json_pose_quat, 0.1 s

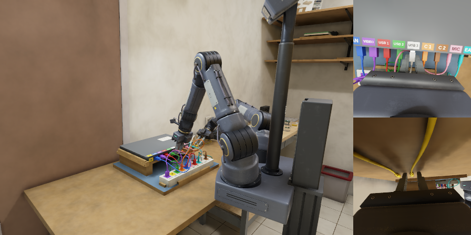R 550 -407 17, 13 80 -59, -99 16 0, 26. L 449 14 110, 30 -4 -95, -16 -99 -1, 15. Base. Camera -185 984 543, 54 -81 -21, -83 -56 2
{"right": {"position": [0.550, -0.407, 0.017], "rotation": [0.345, -0.578, 0.680, 0.292], "gripper": 0.026}, "left": {"position": [0.449, 0.014, 0.110], "rotation": [0.009, 0.984, -0.081, 0.156], "gripper": 0.015}, "base": [0.000, 0.000, 0.000]}

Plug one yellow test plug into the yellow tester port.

{"right": {"position": [0.551, -0.407, 0.016], "gripper": 0.000}, "left": {"position": [0.452, 0.013, 0.109], "rotation": [0.010, 0.984, -0.081, 0.160], "gripper": 0.000}}
